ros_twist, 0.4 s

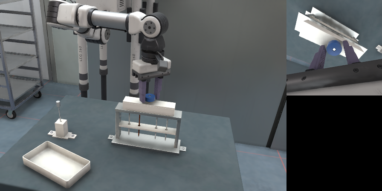R 660 383 185, 1 0 -100, 74 -68 0, 42. Base. Camera 1385 561 562, -86 -24 -45, -29 96 5

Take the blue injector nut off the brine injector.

twist: {linear: {x: 0.001, y: 0.000, z: 0.001}, angular: {x: 0.02, y: 0.02, z: -2.24}}
gripper: {position: 0.042}
cmd_vel: {linear: {x: 0.000, y: 0.000}, angular: {z: 0.000}}
